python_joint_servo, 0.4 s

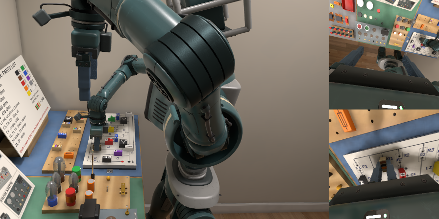R joints 62 60 -94 122 62 -74 66, 335 -236 42, 0 0 -100, 0 -100 0, 15. L joints 153 40 -110 107 -39 100 -117, 313 161 502, 0 0 -100, 0 -100 0, 110. Torso joints 501. Base. Camera 241 694 724, -17 -87 -45, -98 13 13
right.servo_j([1.077, 1.055, -1.635, 2.123, 1.085, -1.290, 1.144])
right.gripper.move(0.015)
left.servo_j([2.677, 0.706, -1.920, 1.869, -0.680, 1.746, -2.048])
left.gripper.move(0.110)
torso.move(0.501)
base.move(0.000, 0.000, 0.000)

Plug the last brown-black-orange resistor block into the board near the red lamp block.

right.servo_j([1.080, 1.058, -1.632, 2.126, 1.091, -1.294, 1.142])
right.gripper.move(0.030)
left.servo_j([2.676, 0.706, -1.920, 1.870, -0.681, 1.744, -2.048])
